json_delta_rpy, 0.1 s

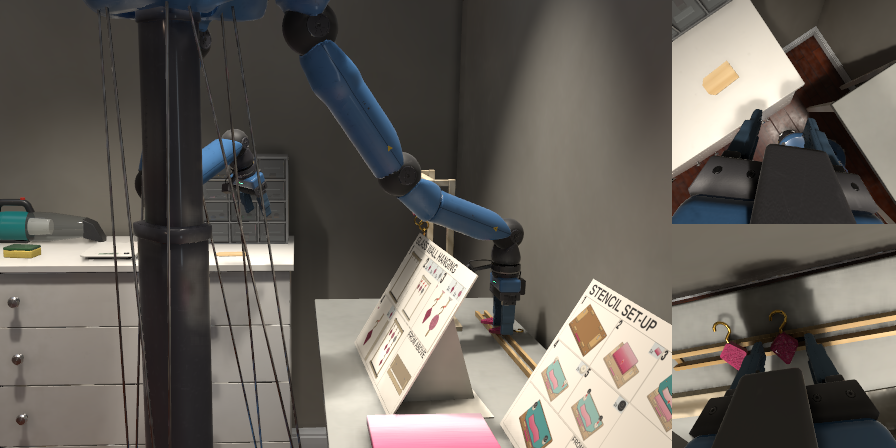R 515 -434 34, 0 0 -100, -69 -72 0, 58. L 357 290 254, 45 12 -88, 8 -99 -10, 61. Base. Camera -956 -1289 554, 71 68 -16, 69 -72 1

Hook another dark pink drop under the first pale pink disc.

{"right": {"position": {"x": -0.1, "y": 0.0, "z": -2.4}}}
